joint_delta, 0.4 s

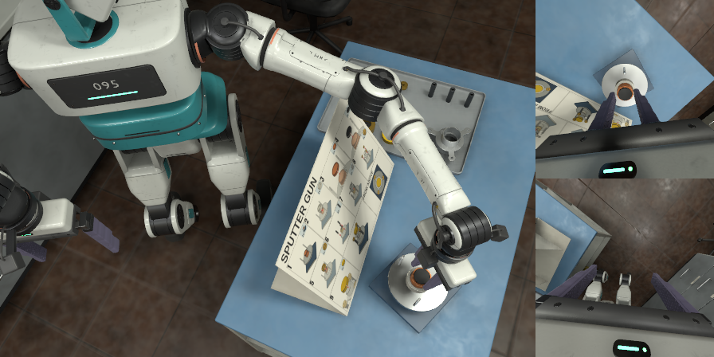R joints 117 24 -93 92 -65 97 -111, 433 -79 358, 0 0 -100, 0 -100 0, 128. L joints 67 61 -60 49 -100 90 90, 499 576 124, 3 -8 -100, 97 24 0, 43. Torso joints 336. Base. Camera 726 337 1127, -44 -6 -89, 9 99 -12

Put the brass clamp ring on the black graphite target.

R500500500500500500500500 L414672518711574483614521 B500500500
